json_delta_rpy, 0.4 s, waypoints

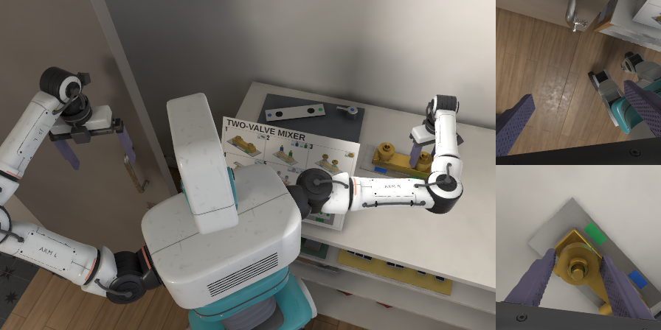R 145 -718 68, 0 0 -100, 18 98 0, 64. L 330 190 444, 0 0 -100, -34 -94 0, 128. Base. Camera -458 91 1337, 55 -19 -81, -43 -90 -8

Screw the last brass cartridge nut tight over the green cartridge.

{"right": {"position": {"x": 0.0, "y": 0.1, "z": -0.2}, "rotation": {"roll": -0.1, "pitch": 0.0, "yaw": 55.3}}, "left": {"position": {"x": -0.1, "y": -0.1, "z": 0.1}}, "base": {"forward": -0.1, "left": 0.0, "turn_left": 0.0}}
